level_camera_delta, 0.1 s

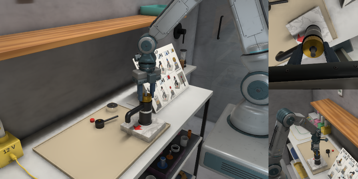R 52 410 804, 0 100 0, 86 0 52, 48. Base. Camera 1378, 0 43 90, 100 0 0

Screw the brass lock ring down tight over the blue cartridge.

R500500500500511500489 B500500500
